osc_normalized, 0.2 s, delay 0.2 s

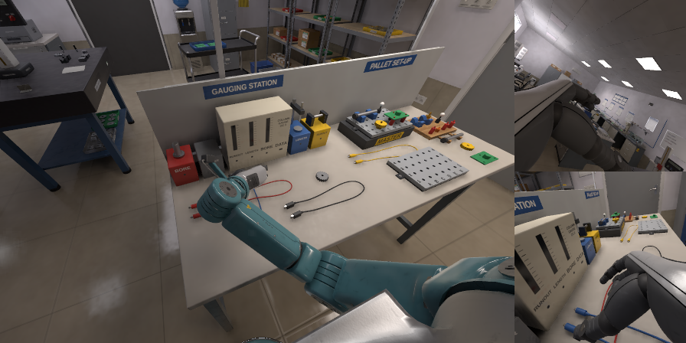R 537 -161 118, 78 -3 -63, -4 -100 0, 51, tips 15 0 124, 15 88 122, 6 43 75. L 142 417 633, 99 12 -4, 10 -92 -37, 96, tips 15 12 123, 21 -106 124, 4 -106 125. Base. Head -22 45. Camera 134 -31 544, 66 -27 -71, -38 -93 0

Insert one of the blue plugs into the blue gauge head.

[0.035, -0.003, -0.124, 0.000, 0.000, 0.000, 0.48, 0.004, 0.045, -0.046, 0.004, -0.042, 0.002, 0.000, 0.000, 0.000, 0.000, 0.000, 0.000, 0.000, 0.000, 0.000, -1.00, 0.000, 0.000, 0.000, 0.000, 0.000, 0.000, 0.000, 0.000, 0.000, 0.000, 0.000, 0.000, 0.000, 0.000]
